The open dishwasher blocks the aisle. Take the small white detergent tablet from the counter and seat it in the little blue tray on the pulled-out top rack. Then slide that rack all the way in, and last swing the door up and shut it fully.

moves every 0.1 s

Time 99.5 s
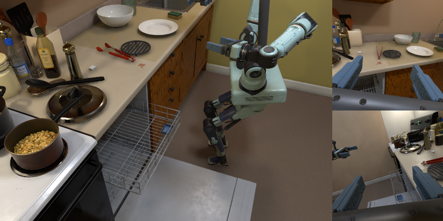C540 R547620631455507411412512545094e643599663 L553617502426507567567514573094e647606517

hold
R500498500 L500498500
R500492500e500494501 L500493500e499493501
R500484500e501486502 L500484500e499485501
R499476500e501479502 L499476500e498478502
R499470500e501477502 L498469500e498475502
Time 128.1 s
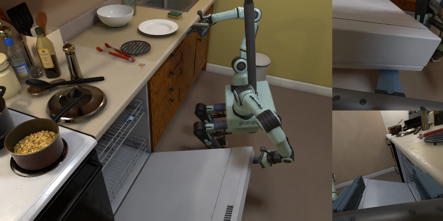C540 R547668631455507411412512545094e644649665 L626803495438569538550498587000e621701474

L463436513503506501500
L461438514503506501500
L460439515502506501500
L459441516502505501500
L457442517502505500500
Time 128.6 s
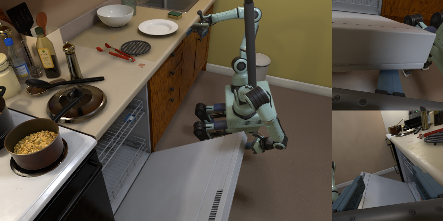C540 R547668631455507411412512545094e644649665 L613780500440567544556495583000e606676487

L456444518502505500500
L455444518502504501500
L454446519502504501500
L452447520502503501500
L451448520501503501500
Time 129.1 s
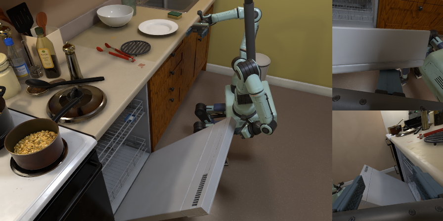C540 R547668631455507411412512545094e644649665 L593754508443566549561494579000e597655513

L450450521501502501500
L448452521501502502500
L447453522
L446455522501501502500e510488558
L445456523501500503500e510492552
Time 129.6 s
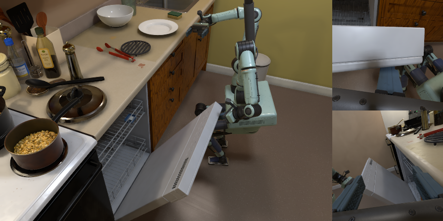C540 R547668631455507411412512545094e644649665 L572735517444565551563494577000e600645542

L444458523
L443460523500500504500
L443463523500500504500
L442465524500499504500
L441467524500498504500e506501519
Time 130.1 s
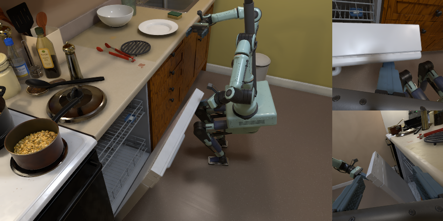C540 R547668631455507411412512545094e644649665 L547719527442564551563496577000e605644558

L440469525500498504500e502501514
L439472525500498505500e499501508
L438474525500498505500e498501503
L438477526499498505500e495501498
L438479526499498504500e491501495
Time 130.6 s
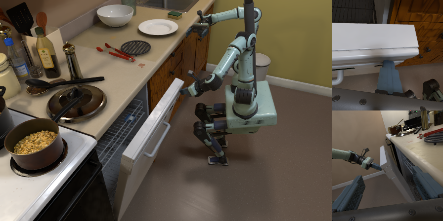C540 R547668631455507411412512545094e644649665 L521708538438562549561499579000e604644562

L442483524499498504500e488501492
L447486522500498504500e487501490
L455489519499498504500e487502490
L462492516e488502490
L469494512499499502500e489502492
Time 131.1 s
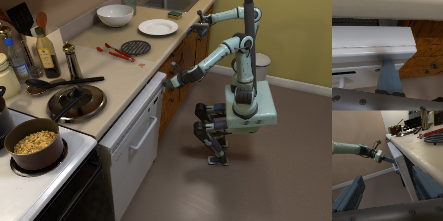C540 R547668631455507411412512545094e644649665 L499702548434560546559503581000e599645558

L475495510499499502500
L480496508
L483497507500499502500
L484497506
L484497506500500502500
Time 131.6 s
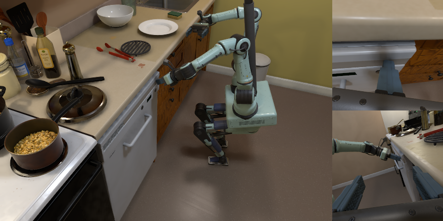C540 R547668631455507411412512545094e644649665 L491701551433560545558504581000e595646555

L482497507
L480497508499499503500
L479497508
L482497507
L487497505
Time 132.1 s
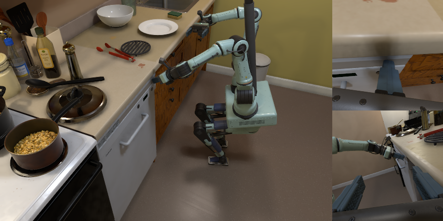C540 R547668631455507411412512545094e644649665 L485701554432559544557506582000e592647552

hold
hold
hold
L495497502
L500496500501500502513
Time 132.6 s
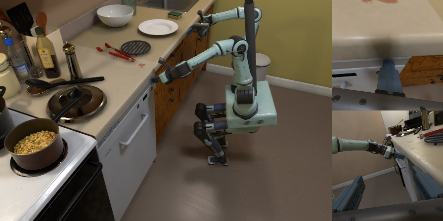C540 R547667631455507411412512545094e644649665 L484701554433560544558505582000e592647552

L511495495
L523493489500500502540e516496514
L536491479500499503540e522495520
L546492478500500502540e526495523
L545494481500500501537
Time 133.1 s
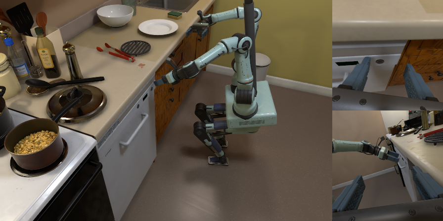C540 R547668631455507411412512545094e644649666 L495698550431558544558506582080e599645558

L540496483500500500514
L531498487
L521499491
L511500495
hold
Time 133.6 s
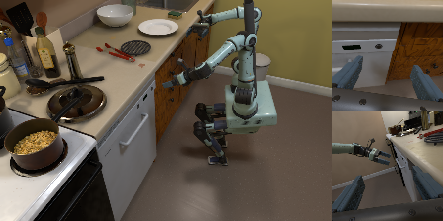C540 R547668631455507411412512545094e644649666 L507696544431558544557507582094e605644563

hold
hold
hold
hold
hold
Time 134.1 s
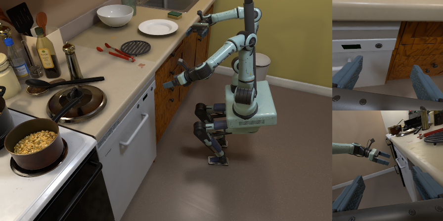C540 R547668631455507411412512545094e644649665 L507697544431558544558506582094e605644563

hold
hold
hold
hold
hold
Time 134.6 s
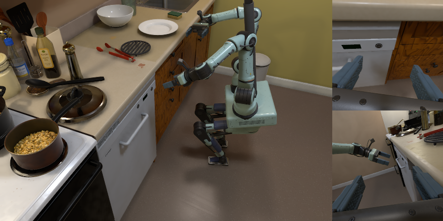C540 R547668631455507411412512545094e644649665 L507697544431558544558506582094e605644563

hold
hold
hold
hold
hold
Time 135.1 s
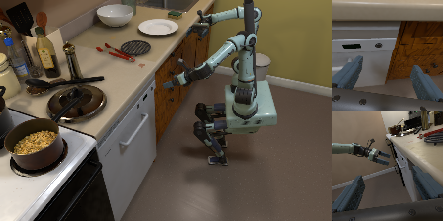C540 R547668631455507411412512545094e644649665 L507697544431558544558506582094e605644563

done
